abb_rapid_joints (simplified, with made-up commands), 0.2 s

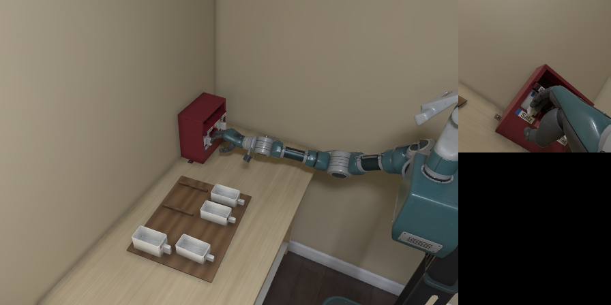R joints 47 18 -30 59 -9 -19 43, 838 -178 106, 71 2 -70, 70 1 71, 41, tips 15 19 124, 24 75 126, 7 74 125, -10 40 66, -21 39 60. Torso joints 706. Base. Camera 256 883 1050, 34 -70 -63, -89 -46 2
MoveAbsJ [47.1,18.2,-29.7,59.1,-9.2,-19.4,42.8], v10, fine, tool0;
g_MoveTo 40.6;
Set_thumb [14.7,18.7,124.4];
Set_index [24.3,74.8,125.6];
Set_middle [6.6,73.9,125.1];
Set_ring [-9.8,40.3,65.8];
Set_little [-21.4,38.8,59.6];
Set_torso [706.1];
Set_base [0.0,0.0,0.0];

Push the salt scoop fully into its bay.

MoveAbsJ [46.9,18.4,-29.7,59.7,-9.1,-19.8,42.8], v20, fine, tool0;
g_MoveTo 44.0;
Set_thumb [14.7,16.7,124.4];
Set_index [23.3,76.8,125.6];
Set_middle [5.6,77.9,126.1];
Set_ring [-9.9,40.3,65.8];
Set_little [-21.2,38.7,59.7];
Set_base [0.0,-0.1,0.0];
